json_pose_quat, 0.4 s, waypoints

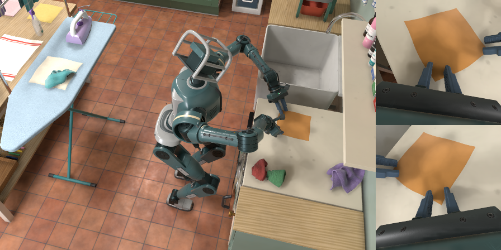R 488 26 871, 54 43 -72, 63 -78 0, 26. L 497 175 867, 53 -45 -72, -65 -76 0, 26. Base. Camera 283 -1261 2458, -14 60 -79, 97 24 0
{"right": {"position": [0.488, 0.026, 0.871], "rotation": [0.124, -0.876, -0.308, -0.350], "gripper": 0.026}, "left": {"position": [0.497, 0.175, 0.867], "rotation": [0.130, 0.868, -0.324, 0.353], "gripper": 0.026}, "base": [0.000, 0.000, 0.000]}

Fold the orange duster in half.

{"right": {"position": [0.489, 0.026, 0.868]}, "left": {"position": [0.497, 0.175, 0.862], "rotation": [0.130, 0.869, -0.323, 0.351]}}
